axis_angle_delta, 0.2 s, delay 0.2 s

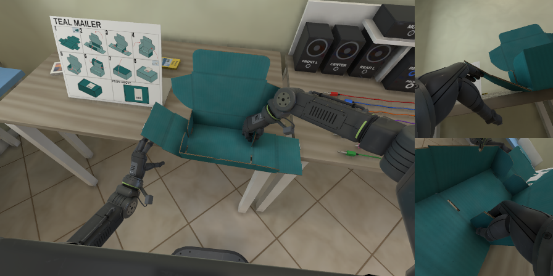R 529 -119 817, 1 -14 -99, -3 99 -14, 0, tips 15 33 104, 18 44 105, 3 42 103, -10 39 101, -20 41 91. L 451 207 819, 81 -49 -33, -47 -21 -86, 81, tips 12 15 101, 17 -87 105, 3 -90 105, -10 -90 102, -24 -87 86. Base. Head 5 55. Camera 120 7 1397, 57 5 -82, 9 -100 0

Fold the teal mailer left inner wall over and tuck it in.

right position: -0.1 -0.1 -1.0; rotation: -0.29 0.95 -0.07 1.5; thumb: 0.0 2.0 -0.9; index: -0.1 -1.1 -0.5; middle: 0.0 -0.2 -0.1; ring: 0.1 -0.1 0.0; little: -0.3 0.0 0.0
left position: -0.5 -1.8 3.5; rotation: -0.26 0.54 -0.80 9.5; gripper: 5.7; thumb: 0.1 -2.9 0.5; index: 0.1 1.5 0.4; middle: 0.0 1.0 0.1; ring: 0.0 0.1 0.0; little: 0.0 0.0 0.0
